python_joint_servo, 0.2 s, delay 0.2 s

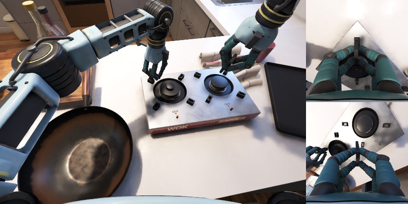R joints 116 61 -96 107 -75 91 -9, 470 -236 243, 15 12 -98, -53 -83 -19, 1, tips 19 -7 130, 19 10 130, -19 9 130, -19 -7 130. L joints 89 1 -85 54 -94 95 17, 551 -9 118, -1 3 -100, 81 -59 -2, 7, tips 19 10 131, 19 -13 131, -19 -13 131, -19 10 131. Torso joints 751. Base. Head 0 55. Camera 127 -2 525, 57 0 -82, 0 -100 0
right.servo_j([2.016, 1.062, -1.672, 1.873, -1.305, 1.585, -0.164])
right.gripper.move(0.001)
right.move_thumb(0.019, -0.007, 0.130)
right.move_index(0.019, 0.010, 0.130)
right.move_middle(-0.019, 0.009, 0.130)
right.move_ring(-0.019, -0.007, 0.130)
left.servo_j([1.556, 0.018, -1.480, 0.950, -1.648, 1.657, 0.293])
left.gripper.move(0.007)
left.move_thumb(0.019, 0.010, 0.131)
left.move_index(0.019, -0.013, 0.131)
left.move_middle(-0.019, -0.013, 0.131)
left.move_ring(-0.019, 0.010, 0.131)
torso.move(0.751)
base.move(0.000, 0.000, 0.000)
head.move(0.001, 0.960)

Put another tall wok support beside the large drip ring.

right.servo_j([2.017, 1.062, -1.671, 1.874, -1.305, 1.586, -0.163])
right.gripper.move(0.000)
right.move_thumb(0.019, 0.018, 0.115)
right.move_index(0.019, -0.033, 0.092)
right.move_middle(-0.019, -0.033, 0.089)
right.move_ring(-0.019, 0.033, 0.094)
left.servo_j([1.601, 0.013, -1.458, 0.937, -1.625, 1.703, 0.248])
left.gripper.move(0.021)
left.move_thumb(0.019, 0.018, 0.131)
left.move_index(0.019, -0.019, 0.131)
left.move_middle(-0.019, -0.018, 0.131)
left.move_ring(-0.019, 0.018, 0.131)
